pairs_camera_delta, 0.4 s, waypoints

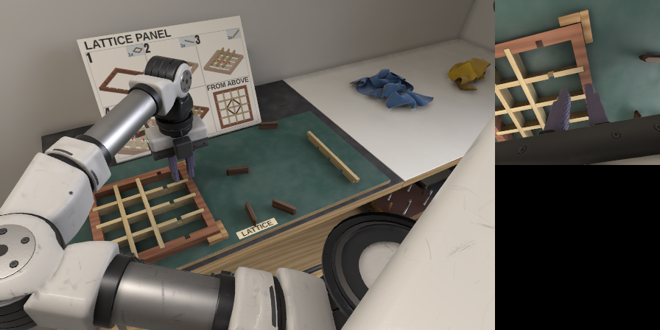R -139 18 711, -2 75 67, 89 -29 35, 22. Camera 567, 2 -74 -67

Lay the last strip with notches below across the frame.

position x=+137 y=-47 z=+52 rotation rx=+0.1 ry=+0.4 rz=+0.3
